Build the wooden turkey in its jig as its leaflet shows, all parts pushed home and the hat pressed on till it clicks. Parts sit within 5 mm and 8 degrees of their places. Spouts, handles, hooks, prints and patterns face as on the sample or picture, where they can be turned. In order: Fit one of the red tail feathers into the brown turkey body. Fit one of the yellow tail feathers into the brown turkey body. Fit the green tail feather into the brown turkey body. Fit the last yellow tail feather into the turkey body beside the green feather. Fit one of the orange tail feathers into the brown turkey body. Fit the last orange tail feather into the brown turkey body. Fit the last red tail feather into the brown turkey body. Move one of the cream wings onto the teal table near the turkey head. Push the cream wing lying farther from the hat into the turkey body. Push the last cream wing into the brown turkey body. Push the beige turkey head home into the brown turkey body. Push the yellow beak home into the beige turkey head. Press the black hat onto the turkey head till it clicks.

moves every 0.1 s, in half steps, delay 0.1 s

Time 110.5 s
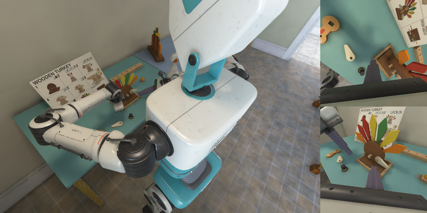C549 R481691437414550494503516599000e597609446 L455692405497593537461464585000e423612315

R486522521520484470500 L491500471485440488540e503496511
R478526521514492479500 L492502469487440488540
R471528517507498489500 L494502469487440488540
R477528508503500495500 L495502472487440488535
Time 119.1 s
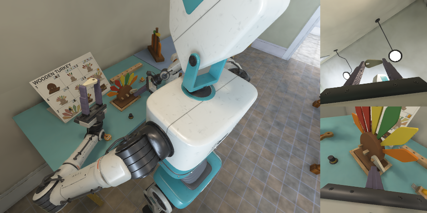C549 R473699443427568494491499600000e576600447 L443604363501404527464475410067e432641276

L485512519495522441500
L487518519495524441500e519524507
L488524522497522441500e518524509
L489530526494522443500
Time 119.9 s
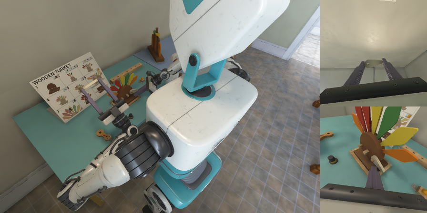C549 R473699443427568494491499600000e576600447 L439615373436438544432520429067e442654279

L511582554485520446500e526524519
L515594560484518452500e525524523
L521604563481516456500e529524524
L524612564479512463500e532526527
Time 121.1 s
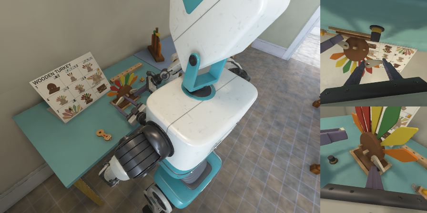C549 R473699443427568494491499600000e576600447 L456682411425508566439531427067e466670301

L503548534487500501500
L496526522
L493510513
hold
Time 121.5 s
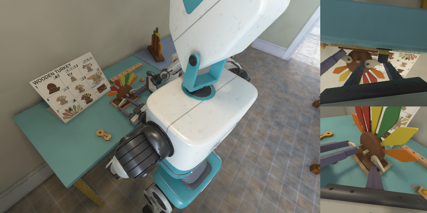C549 R473699443427568494491499600000e576600447 L457691416425512565439525425067e472670308

hold
hold
L497502503500502500500
L494502507
L491502510
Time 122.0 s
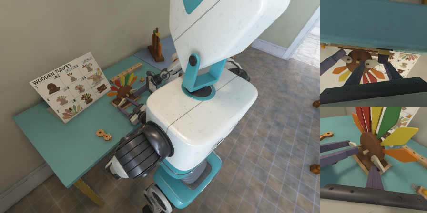C549 R473699443427568494491499600000e576600447 L456691417425512565439525425067e471670308

L489504512
L486504513501502498500
L484502512
L479500515498500499500
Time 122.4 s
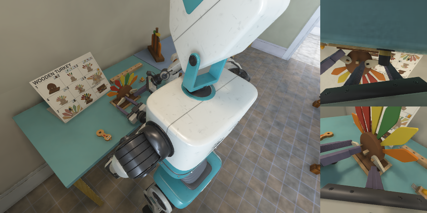C549 R473699443427568494491499600000e576600447 L454692419426512566438526426067e470670309

L477500517
L479500515
L485500510
L490500508
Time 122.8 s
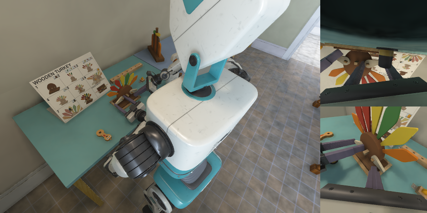C549 R473699443427568494491499600000e576600447 L451691421426513566438525426067e469669310

Le494494509
hold
hold
L490500506
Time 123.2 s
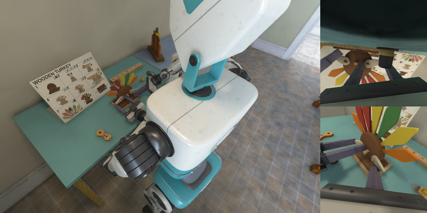C549 R473699442427568494491499600000e576600447 L451691422426513566438526426067e469668311

L493500504
hold
L495500503502500501510
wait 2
L498502501
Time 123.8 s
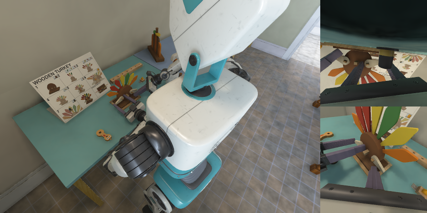C549 R473699443427568494491499600000e576600447 L451691422426512566438526426077e469669311

L500502500
L508502494
L514502485498502501500
L516500477496514509500
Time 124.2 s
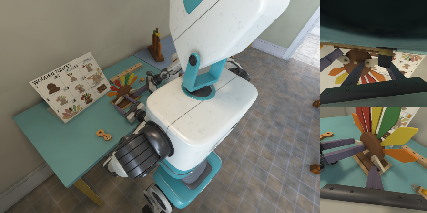C549 R473699443427568494491499600000e576600447 L452691420426512566438526426077e469669310

L511494474493526519500
L498490475491538527500e421474438
L489488479487546532500e402456433
L485488478482548537500e402442433
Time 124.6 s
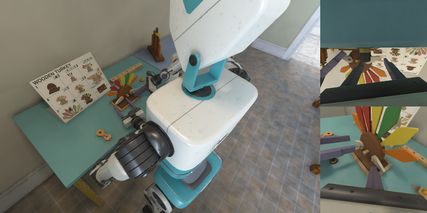C549 R473699443427568494491499600000e576600447 L454689414442506581420510441077e459667299

L486492476480548538490e409432437
L486492476480546538500
L484494475478544538500
L484496473475544539500
